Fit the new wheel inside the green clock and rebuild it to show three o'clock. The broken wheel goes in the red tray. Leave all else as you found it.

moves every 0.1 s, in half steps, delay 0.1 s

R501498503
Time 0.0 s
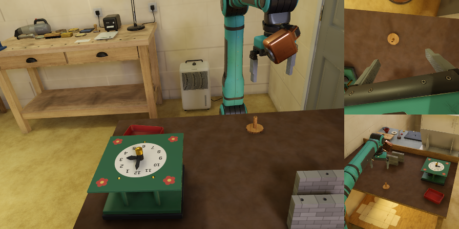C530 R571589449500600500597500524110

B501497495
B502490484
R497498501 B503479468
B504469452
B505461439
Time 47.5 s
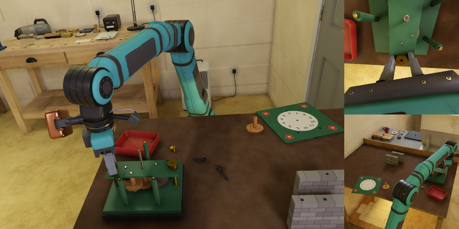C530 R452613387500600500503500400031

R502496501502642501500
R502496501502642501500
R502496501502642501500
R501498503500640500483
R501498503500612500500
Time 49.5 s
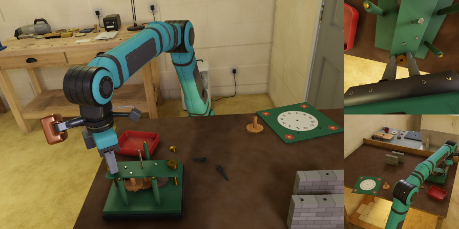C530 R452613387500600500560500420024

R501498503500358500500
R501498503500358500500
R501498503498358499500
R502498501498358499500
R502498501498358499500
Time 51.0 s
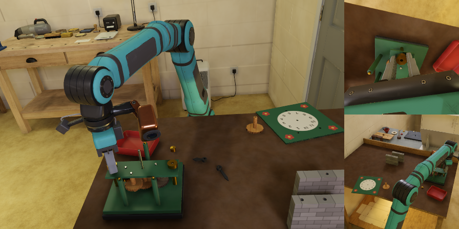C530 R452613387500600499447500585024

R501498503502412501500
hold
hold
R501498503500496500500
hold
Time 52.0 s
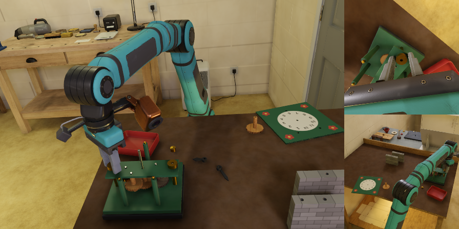C530 R452613387500600500447500585032

R502498501500642500500
R502498501500642500500
R501496503500642500500
R501496503500642500500
R501496503499642502500
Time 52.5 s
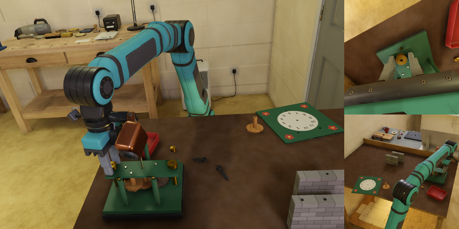C530 R452613387500600501544499590032

R502498501499642502500
R502498501499642502500
R502498501497642501500
R501498503499642502500
R501496503499642502500
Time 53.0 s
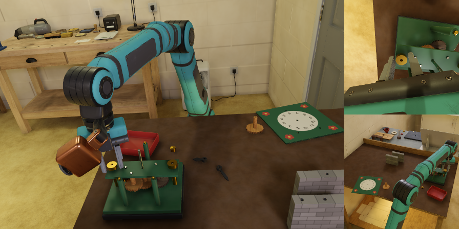C530 R452613387500600500600500509032

R501496503500642500500
R502496501500642500500
R501498503500642500500
R501498503499642502500
R501498503501642503500
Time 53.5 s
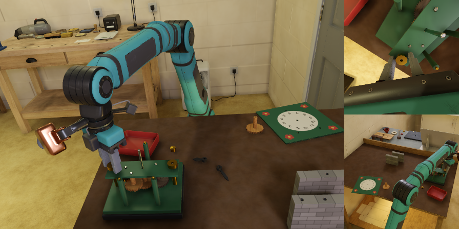C530 R452613387501600500560499420032

R502496501502642501500
R502496501500642500500
R502498501500642500500
R501498503500642500500
R501496503500642500500
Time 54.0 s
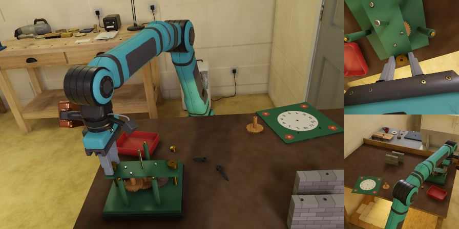C530 R452613387500600499463500407032

R501496503500642500500
R501496503500640500483
R504498501501612498500
R504498501501570498500
hold
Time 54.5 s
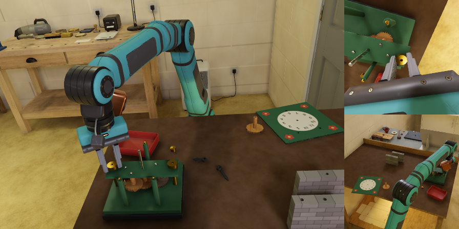C530 R452613387500600500405499469024

hold
R502498501501472498500
R502498501500428500500
R502498501500388500500
R502498501500366500500
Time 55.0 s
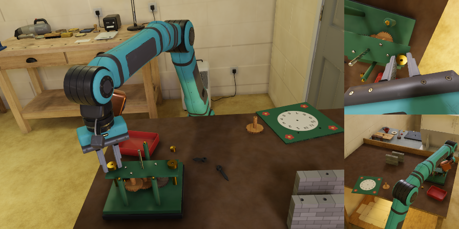C530 R452613387500600500417500445024

R502498501500358500500
R504498501500356500500
R504498501500356500500
R504498501500356500500
R503498503500356500500
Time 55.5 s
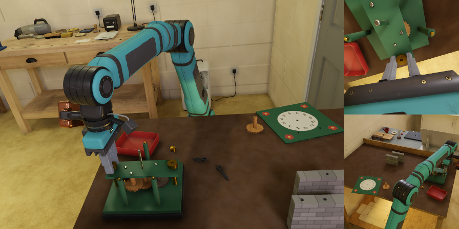C530 R452613387500600500503500400024

R503498503500356500500
R503498503500356500500
R503498503500356500500
R503498503500358500500
R503498503500358500500
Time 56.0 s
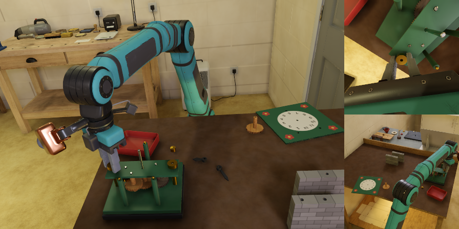C530 R452613386500600500587500450024

R503498503500356500500
R503498503500356500500
R503498503500356500500
R501498503500356500500
R501498503500356500500
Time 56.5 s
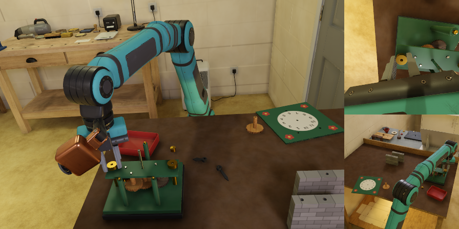C530 R452613386500600500588500547024

R501498503500356500500
R501498503500358500500
R501498503500358500500
R501498503500358500500
R501498503500358500500
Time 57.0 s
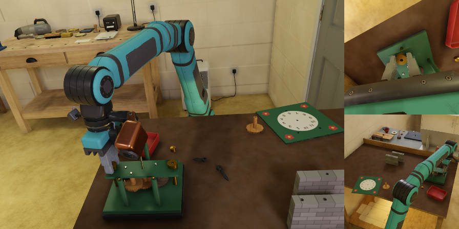C530 R452613387500600500505500600024

R501498503500358500500
R501498503500358500500
R501498503500372500500
R502498501500412500500
hold
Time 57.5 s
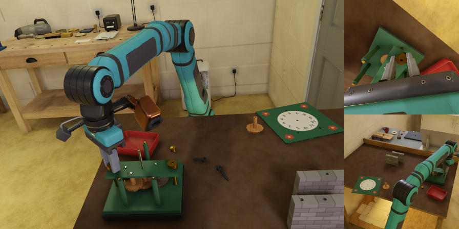C530 R452613387500600500423500564024

hold
R502498501500496500500
hold
hold
R501498503500546500510
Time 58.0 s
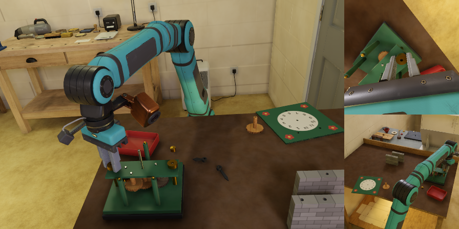C530 R452613387500600500419500558024

R501498503500590500507
R501498503500628500500
R501496503500638500500
R501496503500642500500
R501496503498642499500
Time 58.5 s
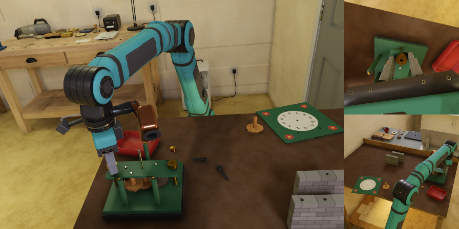C530 R452613387500600501485499599031

R501498503498642499500
R501498503499642502500
R502498501499642502500
R502498501499642502500
R504496501499642502500
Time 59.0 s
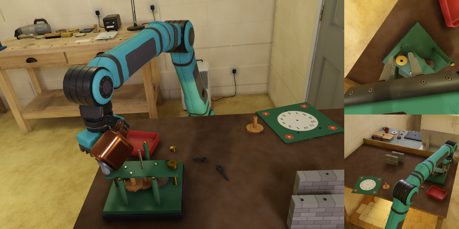C530 R452613387500600500576500565031

R503496503500642500500
R501496503500642500500
R501498503500642500500
R501498503499642502500
R502498501499642502500
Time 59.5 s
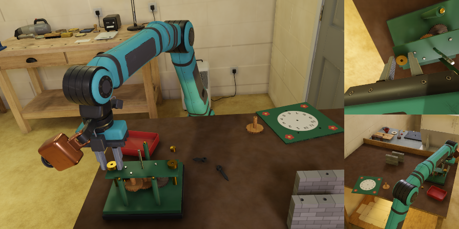C530 R452613387501600500595499469031

R502496501499642502500
R502496501500642500500
R501496503500642500500
R501498503502642501500
R501498503502642501500
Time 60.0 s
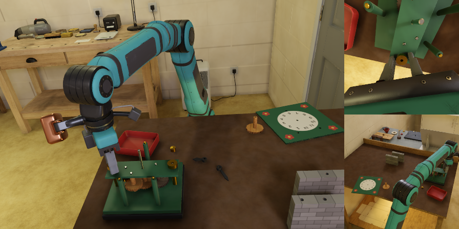C530 R452613387500600500523499403031

R502498501502642501500
R502498501500642500500
R502496501500642500500
R501496503500642500500
R501496503500642500483
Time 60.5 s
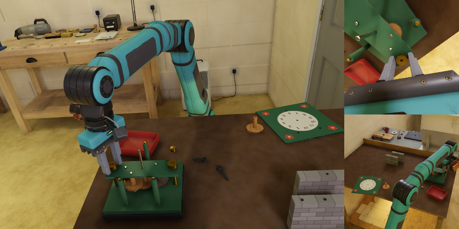C530 R452613387500600500429500429031

R501498503500614500500
R503498503500570500500
hold
hold
R501498503500472500500
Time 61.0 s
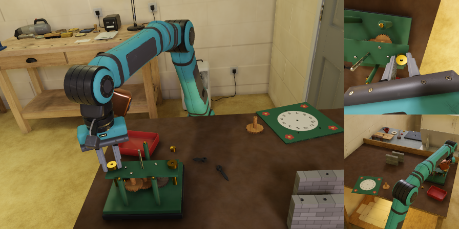C530 R452613387500600500404500473024

R501498503500428500500
R501498503500386500500
R503498503500366500500
R503498503500358500500
R503498503502358501500
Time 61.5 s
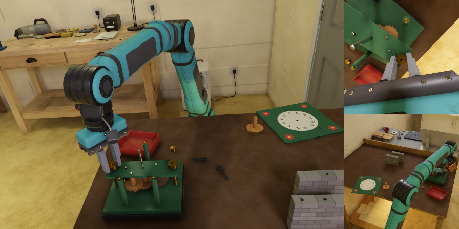C530 R452613387500600499445500417024

R503498503502358501500
R503498503500358500500
R503498503500358500500
R503498503500356500500
R503498503500356500500
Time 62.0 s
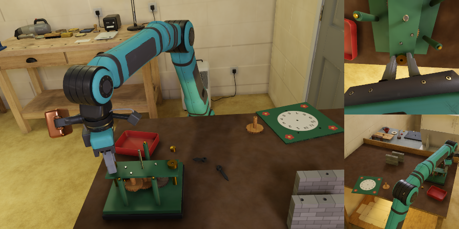C530 R452613387500600500542500409024

R503498503500356500500
R503498503500358500500
R503498503500358500500
R503498503500358500500
R503498503500358500500
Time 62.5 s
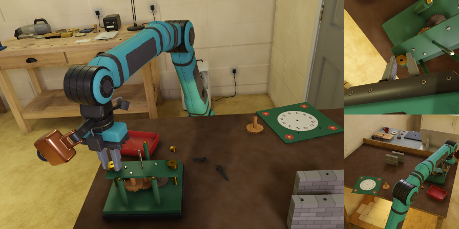C530 R452613386500600500600500498024

R503498503500356500500
R503498503501356498500
R503498503501356498500
R501498503501358498500
R501498503500358500500
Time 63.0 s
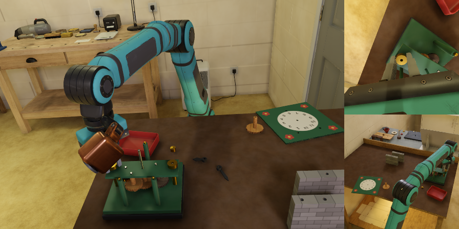C530 R452613387500600500562500579024

R501498503500358500500
R501498503500358500500
R501498503502358501500
R501498503502358501500
R501498503502358501500
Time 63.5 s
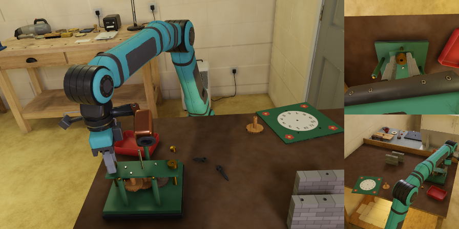C530 R452613387500600500465500594024

R501498503500372500500
R501498503500412500500
hold
hold
R501498503502496501500
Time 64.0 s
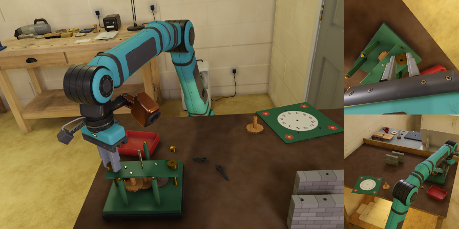C530 R452613387500600500419500559024

hold
hold
R501498503500544500510
R501498503500590500508
R501498503500626500500
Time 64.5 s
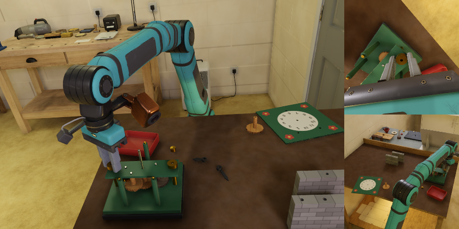C530 R452613387500600500432500573032

R502496501500638500500
R502496501500640500500
R502496501500640500500
R501498503499640502500
R501498503499640502500
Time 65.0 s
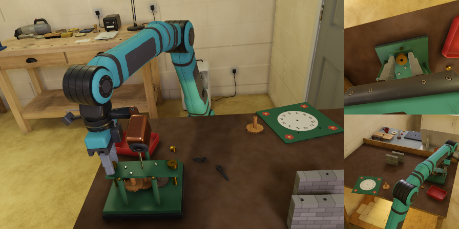C530 R452613387500600500524500597032

R503498503499640502500
R503496503500640500500
R501498503500640500500
R502498501500640500500
R502498501499640502500
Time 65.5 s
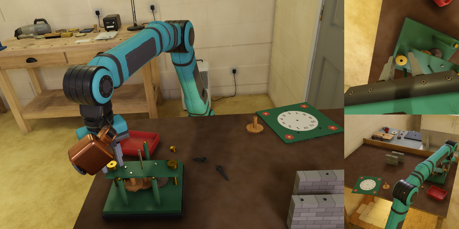C530 R452613387501600501595499532032

R502496501499640502500
R501496503499640502500
R501496503499640502500
R501498503500640500500
R502498501500640500500
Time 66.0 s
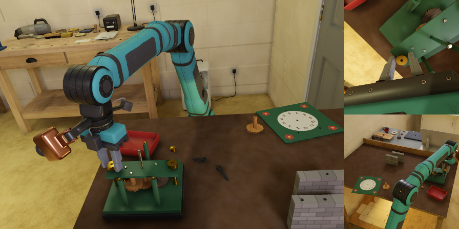C530 R452613387500600500578500437032

R502498501500642500500
R502496501502642501500
R501496503502640501500
R501496503502640501500
R501498503500640500500
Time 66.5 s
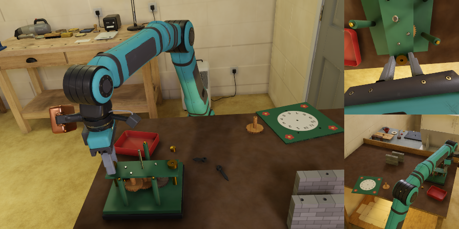C530 R452613387500600500488500401032

R501498503500640500500
R502498501500640500500
R502498501500640500500
R502498501500640500500
R503496503500640500500
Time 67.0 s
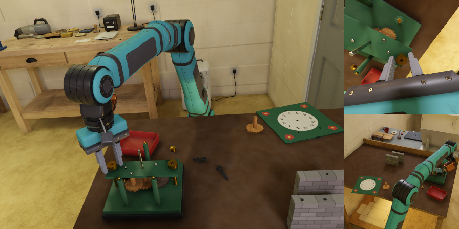C530 R452613387500600500406499466032

R503496503501620498483
R501496503501578498500
hold
hold
R502498501500482500500
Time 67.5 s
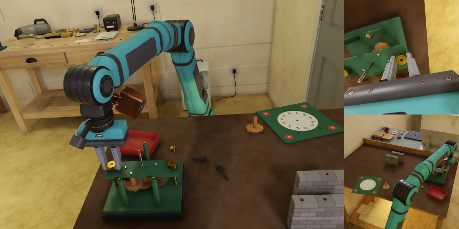C530 R452613387500600500400500510024

R502498501500438500500
R502498501500396500500
R502498501500370500500
R502498501500362500500
R504498501500360500500
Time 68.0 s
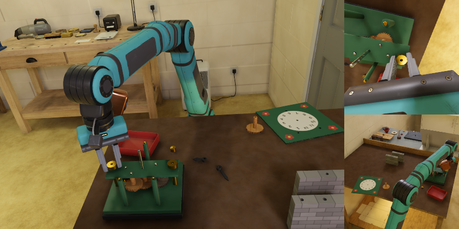C530 R452613387500600500415500447024

R504498501500360500500
R503498503500360500500
R503498503500360500500
R503498503500360500500
R503498503500360500500
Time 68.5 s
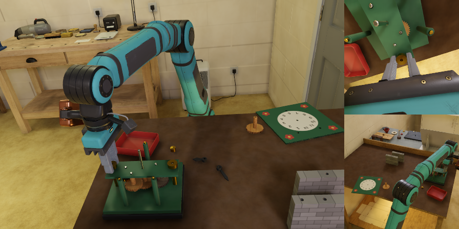C530 R452613387500600500500500400024

R503498503500360500500
R503498503500360500500
R503498503500360500500
R503498503500360500500
R503498503500358500500
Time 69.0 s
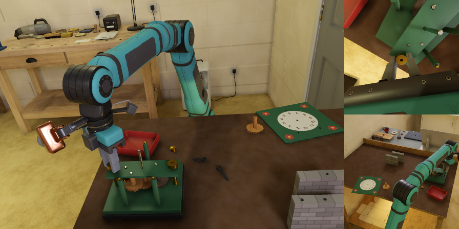C530 R452613386500600500584500446024

R503498503500358500500
R503498503500360500500
R503498503500360500500
R503498503500360500500
R503498503500360500500
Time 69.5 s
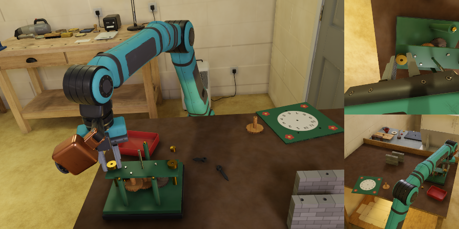C530 R452613386500600500590500543024

R501498503500360500500
R501498503500360500500
R501496503500360500500
R501496503500360500500
R501494503500360500500
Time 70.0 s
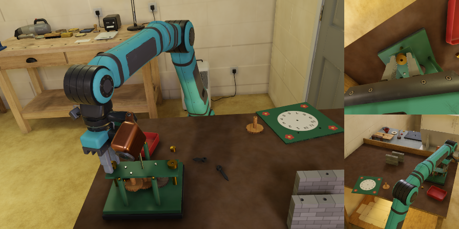C530 R452613387500600500513500599024

R501492503500358500500
R501492503500358500500
R501494503500362500500
R501494503500396500500
R502496501502440501500
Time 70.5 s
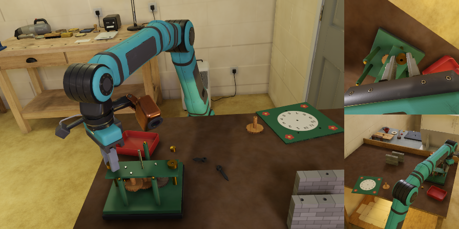C530 R452612387500600499425500566024

hold
hold
hold
hold
R502472507500524500500
R501450515500548500500
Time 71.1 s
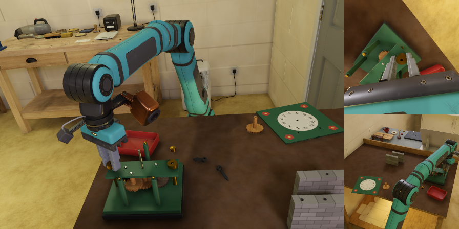C530 R452612387500600500419500559024

R499442535500580500500
R498452556498598499500
R495472578498612499500
R494486593498616499500
R493502597500618500500
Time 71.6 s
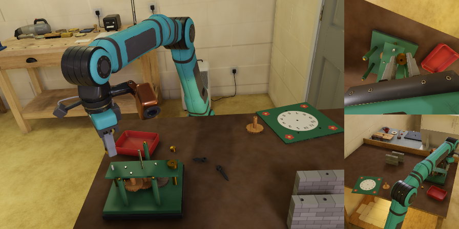C530 R452603396500600500467500595024

R494512593500618500500
R495520585500618500500
R495526578500618500500
R497534571500616500500
R497542565502616501500
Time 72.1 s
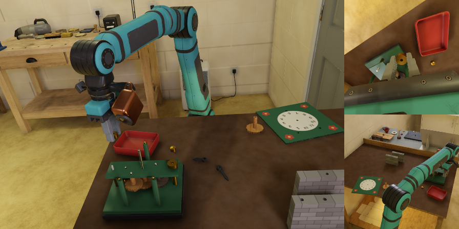C530 R450607414501600500549500587024

R498550556499618502500
R499558548501618503500
R499566540499618502500
R500574532500618500500
R500580525500618500500
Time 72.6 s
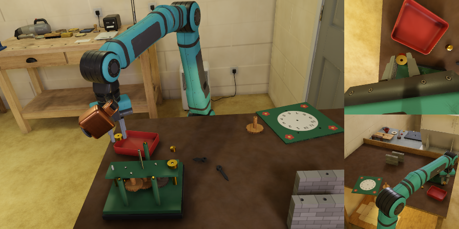C530 R449619424500600500598500521024

R500582519500612500500
R501574511500586500500
R500556506499556502500
R501552503502528501500
R502552501503514499513
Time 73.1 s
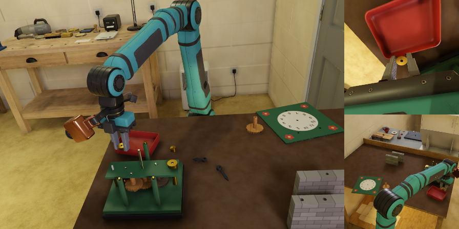C530 R449629427499600499591500458024

hold
hold
hold
R503552499
hold
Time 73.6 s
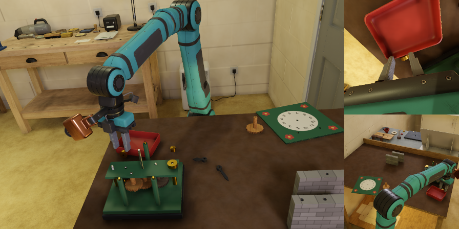C530 R449629427500600499589500455034

hold
R503532499
R503514499503500499500
R506492502503498499500
R510474508500494500500
R527470528500488500500
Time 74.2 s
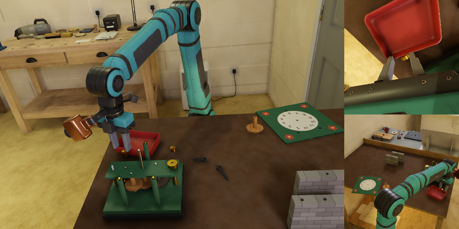C530 R449628427500600501590500456037

R543468554497482501500
R561480577498476499500
R568492588498476499500
R559512575500480500500
R542530552500486500500
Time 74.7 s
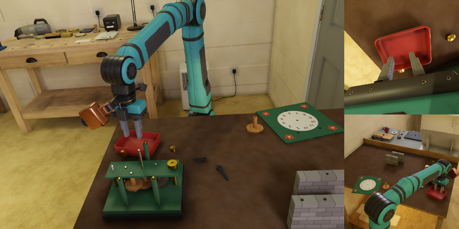C530 R460625441500600500595500469037

R524542529
R511544518
R508530522
R508516528
R510504533
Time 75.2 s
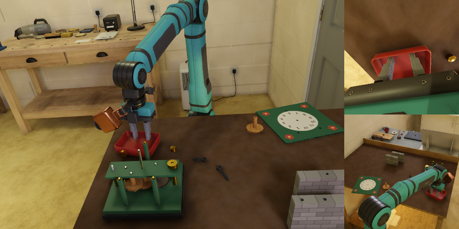C530 R463633446500600500596500472037

R510498533
R510498533
R509496535
R511498535
R510498533
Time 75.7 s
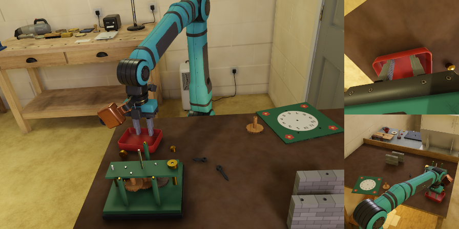C530 R465633453500600500596500472037

R509498524
hold
hold
hold
hold
hold
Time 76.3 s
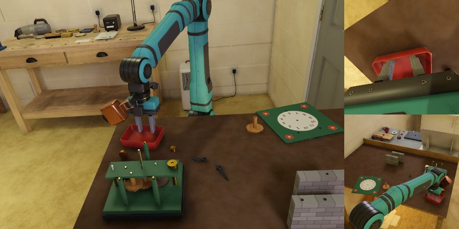C530 R466633456500600500596500472037

R499482496500500500513
R497464489
R492442480
R485430470
R468442443
R453462415
